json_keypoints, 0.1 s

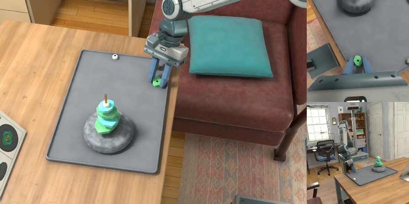R 604 -197 903, 14 34 -93, 93 -38 0, 26. Camera 526 542 1747, 7 -61 -79, -98 -17 4
{"arm": {"points": [587.2, -237.8, 1014.0, 582.9, -188.1, 902.5, 625.9, -205.6, 902.7]}}

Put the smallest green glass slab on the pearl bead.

{"arm": {"points": [590.0, -232.5, 1030.6, 597.7, -187.7, 919.0, 616.3, -195.2, 919.1]}}
